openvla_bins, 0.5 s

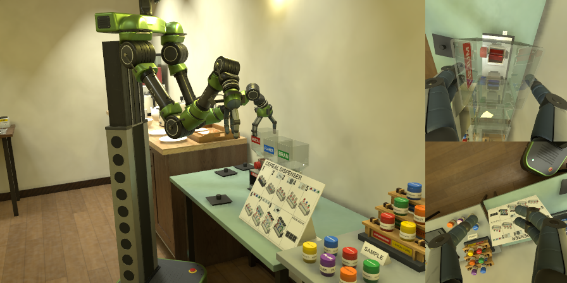R 73 -35 1399, 4 97 23, -19 -22 96, 65, tips 0 -41 145, 12 40 146, -12 40 146. L 282 -49 2107, 4 98 21, 91 -12 39, 105, tips 0 60 146, 12 -62 147, -12 -62 146. Base. Camera 1494, -4 -98 -22

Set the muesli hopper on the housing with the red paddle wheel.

128 128 128 128 128 128 131 128 128 128 128 128 128 128 128 128 131 144 131 130 132 129 182 128 128 128 128 128 128 128 128 128 128 128 128
